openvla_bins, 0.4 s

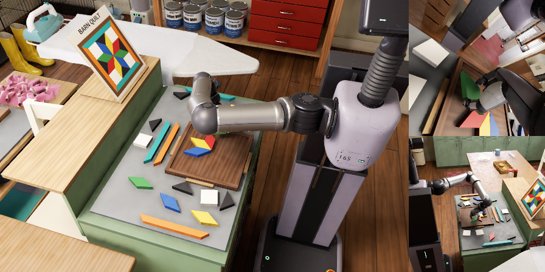R 74 -29 1321, 0 70 72, 74 48 -46, 22, tips 13 15 104, 13 61 105, 5 38 53, -9 35 48. Base. Camera 1846, 0 -70 -71

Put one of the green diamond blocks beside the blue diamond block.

89 172 85 129 92 91 19 129 128 129 128 128 128 128 128 128 128 128 128 128 128 128
